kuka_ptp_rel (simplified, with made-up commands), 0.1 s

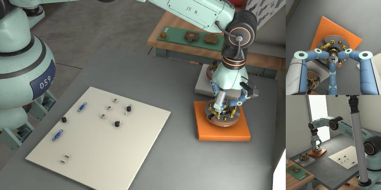R joints 0 61 42 -1 69 165, 674 -1 76, 1 -1 -100, -96 -27 0, 25, tips 0 -20 132, 17 10 132, -19 8 132. Torso joints 272. Base. Camera 666 -708 717, -24 70 -67, 95 32 0

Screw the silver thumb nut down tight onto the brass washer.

PTP_REL {A1 0.03, A2 -0.13, A3 0.28, A4 0.09, A5 -0.26, A6 -11.05}
GRIP(24.7)
